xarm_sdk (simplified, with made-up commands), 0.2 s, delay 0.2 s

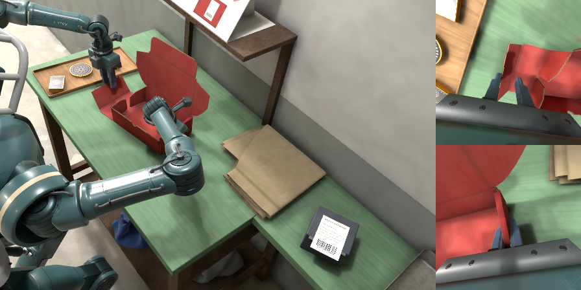R 561 -124 826, 52 2 -86, 4 -100 0, 9. L 522 196 871, 1 -11 -99, 6 -99 11, 30. Base. Camera -112 -774 1780, 56 41 -72, 67 -73 11
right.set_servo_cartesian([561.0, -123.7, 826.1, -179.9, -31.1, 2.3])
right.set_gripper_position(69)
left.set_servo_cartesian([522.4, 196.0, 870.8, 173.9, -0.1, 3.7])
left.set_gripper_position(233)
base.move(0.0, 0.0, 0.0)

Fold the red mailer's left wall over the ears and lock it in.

right.set_servo_cartesian([562.5, -123.9, 815.9, -179.9, -33.0, 2.0])
right.set_gripper_position(0)
left.set_servo_cartesian([519.5, 243.7, 864.4, 170.7, -1.7, 3.4])
left.set_gripper_position(0)
